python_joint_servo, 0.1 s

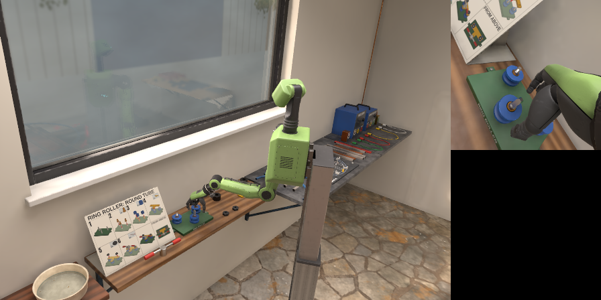R joints 6 0 92 -58 -4, 528 -159 98, 4 -5 -100, 100 5 3, 48, tips 15 2 124, 15 88 123, 6 43 74, -10 40 66. Torso joints 926. Base. Camera 9 1526 1243, 19 -90 -40, -97 -23 5
arm.servo_j([0.097, 0.004, 1.600, -1.016, -0.069])
arm.gripper.move(0.048)
arm.move_thumb(0.015, 0.002, 0.124)
arm.move_index(0.015, 0.088, 0.123)
arm.move_middle(0.006, 0.043, 0.074)
arm.move_ring(-0.010, 0.040, 0.066)
torso.move(0.926)
base.move(0.000, 0.000, 0.000)

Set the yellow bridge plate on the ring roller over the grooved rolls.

arm.servo_j([0.036, 0.078, 1.717, -1.087, 0.094])
arm.gripper.move(0.035)
arm.move_thumb(0.016, 0.013, 0.110)
arm.move_index(0.016, 0.078, 0.108)
arm.move_ring(-0.010, 0.041, 0.066)
